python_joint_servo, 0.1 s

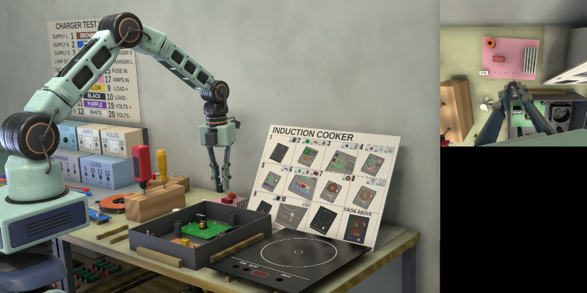R joints 3 46 -4 83 4 50 -24, 607 -63 103, 1 0 -100, 26 -97 0, 17. Torso joints 378. Base. Camera -723 -1324 613, 71 67 -21, 67 -74 -7
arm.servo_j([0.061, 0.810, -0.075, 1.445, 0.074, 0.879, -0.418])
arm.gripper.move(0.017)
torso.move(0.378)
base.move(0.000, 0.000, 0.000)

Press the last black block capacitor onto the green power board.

arm.servo_j([0.004, 0.752, -0.164, 1.567, 0.149, 0.834, -0.158])
arm.gripper.move(0.009)
